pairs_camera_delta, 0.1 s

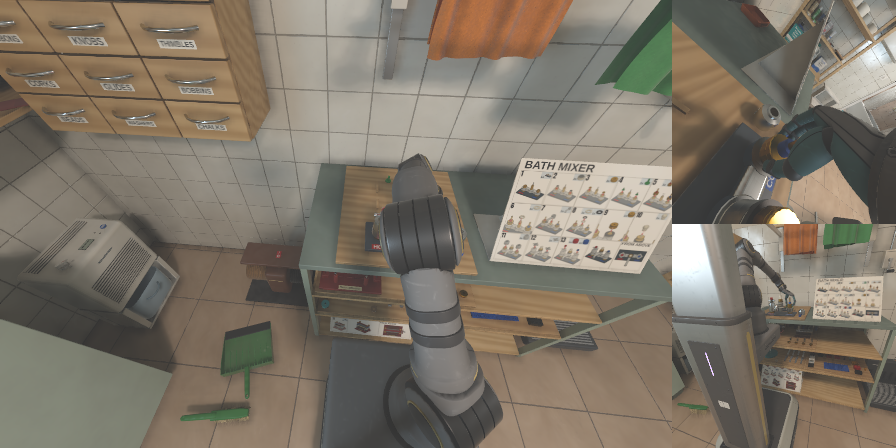R 288 2 712, -1 63 77, 98 16 -12, 34, tips 14 15 104, 17 62 105, 3 62 105. Base. Camera 1405, 0 -63 -77

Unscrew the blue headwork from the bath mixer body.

position x=+0 y=+0 z=-1 rotation rx=+0.0 ry=-20.4 rz=-25.3 grip=-15 thumb thumb_x=+1 thumb_y=+24 thumb_z=-7 index index_x=+0 index_y=-12 index_z=-3 middle middle_x=+1 middle_y=-7 middle_z=-2 | base forward=+0 left=+0 turn_left=+0.0
